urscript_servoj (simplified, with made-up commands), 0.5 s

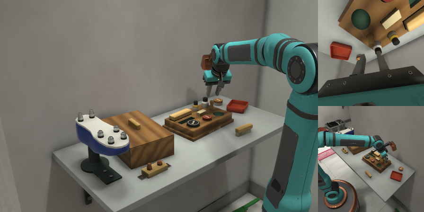R joints 9 -11 116 0 50 1, 621 -88 119, 43 -7 -90, 17 99 0, 32. Camera -588 658 640, 86 -34 -38, -38 -92 -2
servoj([0.1543, -0.1985, 2.0166, -0.0064, 0.8739, 0.0173])
rq_move(180)

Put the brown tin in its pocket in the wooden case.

servoj([0.2236, -0.0237, 1.8831, -0.1156, 0.8227, 0.2509])
rq_move(92)
